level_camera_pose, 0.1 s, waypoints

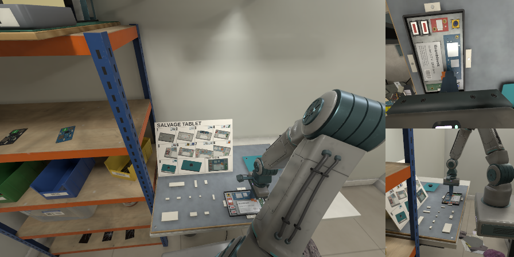R 289 696 378, 1 100 1, -8 -1 100, 0. Base. Camera 731, 0 61 80, 100 0 0
R572674344501600501492499600000 B500500500

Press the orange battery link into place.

R572677344501600501492500600000 B499500500
